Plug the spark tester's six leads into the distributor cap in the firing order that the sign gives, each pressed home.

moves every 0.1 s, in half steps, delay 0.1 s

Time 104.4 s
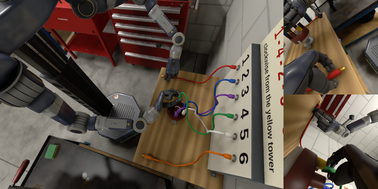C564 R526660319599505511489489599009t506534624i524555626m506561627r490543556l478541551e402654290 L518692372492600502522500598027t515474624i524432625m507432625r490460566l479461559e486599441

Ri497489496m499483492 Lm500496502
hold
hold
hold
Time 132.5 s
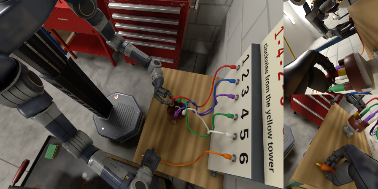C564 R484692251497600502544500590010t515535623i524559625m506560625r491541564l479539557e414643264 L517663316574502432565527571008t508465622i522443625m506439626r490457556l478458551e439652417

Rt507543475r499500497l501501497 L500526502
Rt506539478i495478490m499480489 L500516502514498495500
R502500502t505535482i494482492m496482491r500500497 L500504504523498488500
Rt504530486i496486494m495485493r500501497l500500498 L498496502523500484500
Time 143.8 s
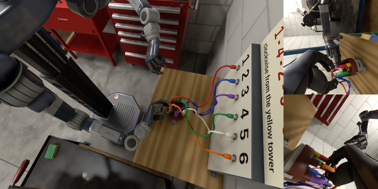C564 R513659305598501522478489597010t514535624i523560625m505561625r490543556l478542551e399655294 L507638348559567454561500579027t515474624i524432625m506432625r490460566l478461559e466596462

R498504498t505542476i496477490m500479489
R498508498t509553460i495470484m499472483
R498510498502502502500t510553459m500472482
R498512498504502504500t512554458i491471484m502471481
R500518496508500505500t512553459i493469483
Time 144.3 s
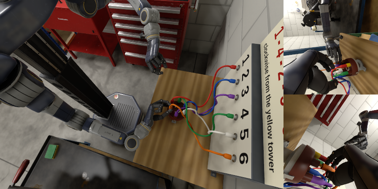C564 R513660305598501522479488597009t512537623i525559625m505561625r490543556l478542551e399655294 L507638348559567454561500579027t515474624i524432625m506432625r490460566l478461559e466596462

R501522494511500507500m499469480
R500522496513500507500
R498526496513500507500
R501532494515500507500
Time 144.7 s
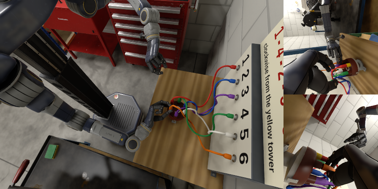C564 R513662305597502522479478595008t510537623i524559625m505562625r490543556l478542551e400655293 L507638348559567454561500579027t515474624i524432625m506432625r490460566l478461559e466596462

R501532494513502507500t515553459i494468483
R501528494507502507500
R500524496499502506500 L500500496
R498514496488502503500
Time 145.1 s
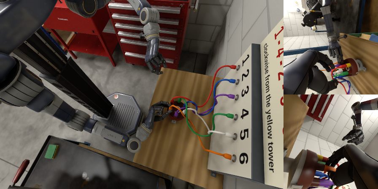C564 R513664305597501523478469593008t507538622i523558625m505563626r490543556l478542551e401655293 L507638349559566454561500579027t515474624i524432625m506432625r490460566l478461559e466596461

R498504498476502500500
R498496498472502498500
R498490500474502498500
R498490500484502499500i494468481m498470481
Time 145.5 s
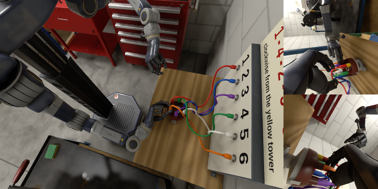C564 R513663305597504522479484596008t511537623i524559626m506562625r490543556l478542551e399655294 L507638348559567454561500579027t515474624i524432625m506432625r490460566l478461559e467596461

hold
R498494498498500498500
hold
R496498500500500500500
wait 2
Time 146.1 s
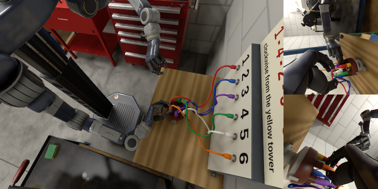C564 R513663305598505521479488597009t513537623i524559626m507561625r490543556l478542551e398655294 L507638348559567454561500579027t515474624i524432625m506432625r490460566l478461559e466596462

Rt511553458m498471482
Rt508549467i494472485m498475486
Rt502524490i498487495m499489495
Rt501499500i500501500m501500500
Rt501498500i499502500m501501500
R498498500t500497500i499503500m501503500
Rt500497499i499503499m500504499
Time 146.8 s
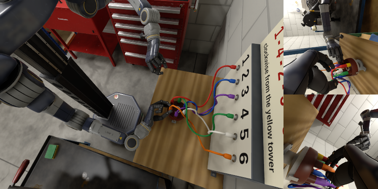C564 R513662305598505521479488597013t513534624i525561626m507563626r490543556l478542551e398655294 L507638348559567454561500579027t515474624i524432625m506432625r490460566l478461559e466596462

Rt501491500i500508499m500508499r500500503l500499503
Rt502492501i500506500m500505500r500499504
Rt502495501i500504500m500501500r500498507l501498506
Rl500499503
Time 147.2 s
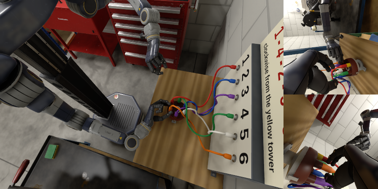C564 R513662305598505521479488597028t514526624i524568626m507570625r490542559l478541553e398655294 L507638348559567454561500579027t515474624i524432625m506432625r490460566l478461559e466596462

Rr500500504l500500503
R486492497498500504500r500500502l500500502
R473478492495502510500r500500502
R450458480492504521500
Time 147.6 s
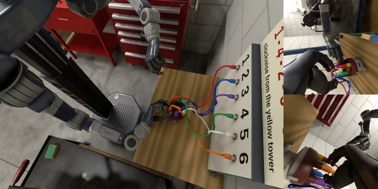C564 R512662305597506521479488597028t515525624i524568625m507568625r490541564l478540557e398655295 L507638348559567454561500579027t515474624i524432625m506432625r490460566l478461559e466596462

R428440468491506535500r500500502l501500501
R424428453488508543500
R427424442486508545500
R441430441488508547500l500499501
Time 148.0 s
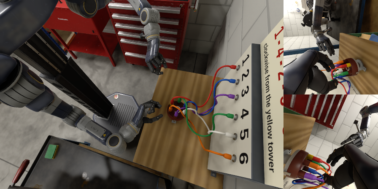C564 R499651298594530516486492599028t515525624i524568625m507568625r490541566l479540559e393655299 L507638348559567454561500579027t515474624i524432625m506432625r490460566l478461559e466596462

R458440446488508547500
R473456460489508539500
R484472475491506531500
R491484489494504520500
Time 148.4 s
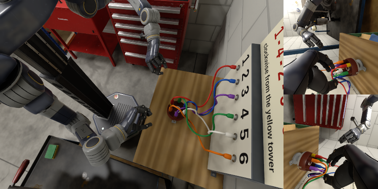C564 R488639287580560506494498600028t515525624i524568625m507568625r490541566l479539559e402654288 L507638348559567454561500579027t515474624i524432625m506432625r490460566l478461559e466596461

hold
hold
hold
hold
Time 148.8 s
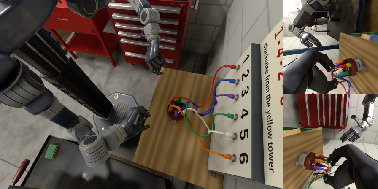C564 R487638285574567503496500600028t515525624i524568625m507568625r490541566l479539560e406652284 L507638348559567454561500579027t515474624i524432625m506432625r490460566l478461559e466596462

hold
R500500500
hold
hold
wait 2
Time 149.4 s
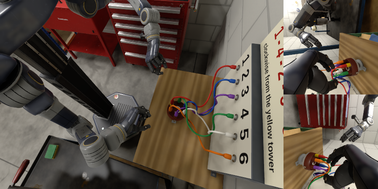C564 R488638285574567503496500600028t515525624i524568625m507568625r490541566l479539560e406652284 L507638348559567454561500579027t515474624i524432625m506432625r490460566l478461559e466596462

hold
hold
hold
hold
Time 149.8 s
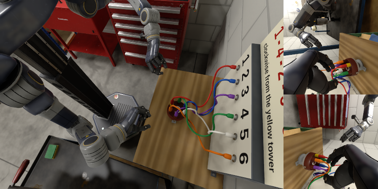C564 R488638285574567503496500600028t515525624i524568625m507568625r490541566l479539560e406652284 L507638348559567454561500579027t515474624i524432625m506432625r490460566l478461559e466596462

hold
hold
hold
hold
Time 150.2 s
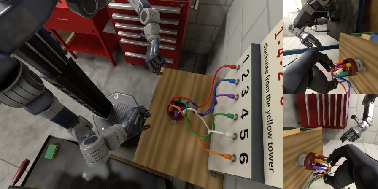C564 R488638285574567503496500600028t515525624i524568625m507568625r490541566l479539560e406652284 L507638348559567454561500579027t515474624i524432625m506432625r490460566l478461559e466596462

done
